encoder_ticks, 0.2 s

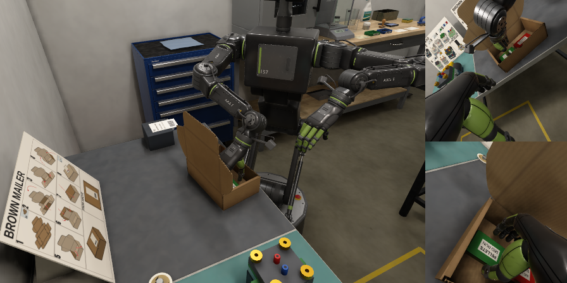R joints 85 3 -102 65 54 -83 103, 605 -12 37, 1 1 -100, 83 -55 0, 61, tips 15 9 125, 21 84 126, 4 85 125, -13 85 122, -28 87 110. L joints 96 70 -93 122 83 -55 16, 439 215 157, 2 0 -100, -77 64 -1, 96, tips 15 12 123, 21 -106 124, 4 -106 125, -12 -107 122, -28 -105 102. Torso joints 422. Base. Camera 1274 233 687, -75 -35 -56, -40 92 -3
3018,2078,887,2785,2658,1107,3223,61,15,9,125,21,84,126,4,85,125,-13,85,122,-28,87,110,3144,2844,993,3441,2993,1422,2228,96,15,12,123,21,-106,124,4,-106,125,-12,-107,122,-28,-105,102,422,0,0,2048

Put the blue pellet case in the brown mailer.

3068,2089,907,2817,2694,1067,3209,63,15,7,125,21,86,125,4,87,125,-13,87,122,-27,89,110,3142,2845,991,3441,2990,1425,2229,96,15,12,123,21,-106,124,4,-106,125,-12,-106,122,-28,-105,102,424,0,0,2048
